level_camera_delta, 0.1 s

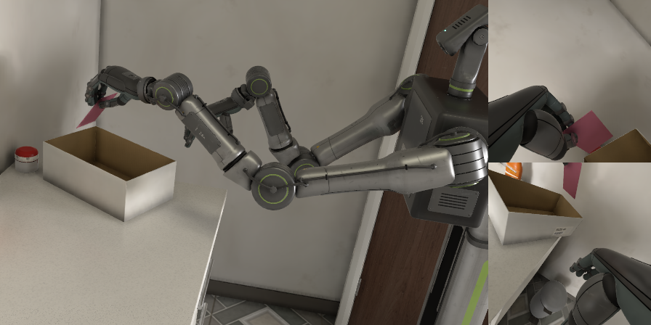R -5 692 1632, 0 100 0, -100 0 9, 114, tips 18 -13 147, 25 124 148, 5 125 149, -15 125 145, -33 123 122. L -300 530 1451, -57 76 29, 66 64 -38, 0, tips 18 -49 146, 25 -65 148, 5 -64 148, -15 -61 145, -33 -65 130. Camera 783, 6 41 91, 99 -14 0

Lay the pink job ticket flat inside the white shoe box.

R500500500500500500500 L497553530502514502500t501492498i500507497m500505497r500500500l500500500
